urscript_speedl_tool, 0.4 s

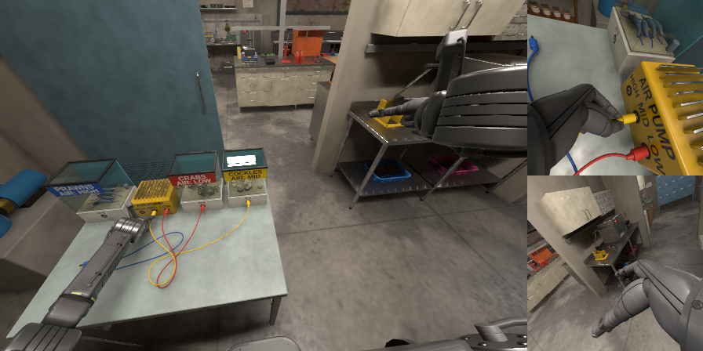R 265 153 349, -28 46 84, 96 10 26, 81, tips 13 -10 103, 18 89 104, 3 90 105, -11 90 102, -24 88 86. L -477 642 425, 21 56 80, 86 -50 12, 0, tips 11 -31 104, 13 -46 106, 6 -37 55, -8 -34 49, -18 -34 45. Base. Camera 684, 0 68 73, 100 0 0

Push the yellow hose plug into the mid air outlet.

speedl(in_tool([0.000, -0.001, -0.003, 0.00, 0.00, 0.00]), a=5) # right
rq_move(0) # right
set_thumb([0.000, 0.000, 0.000]) # right
set_index([0.000, 0.000, 0.000]) # right
set_middle([0.000, 0.000, 0.000]) # right
set_ring([0.000, 0.000, 0.000]) # right
set_little([0.000, 0.000, 0.000]) # right
speedl(in_tool([0.005, 0.004, 0.012, 0.00, 0.00, 0.00]), a=5) # left
rq_move(255) # left
set_thumb([-0.001, -0.002, 0.000]) # left
set_index([0.002, 0.006, -0.002]) # left
set_middle([0.000, -0.003, -0.003]) # left
set_ring([0.000, -0.003, -0.006]) # left
set_little([-0.001, -0.002, -0.001]) # left
set_base([0.000, 0.000, 0.000])
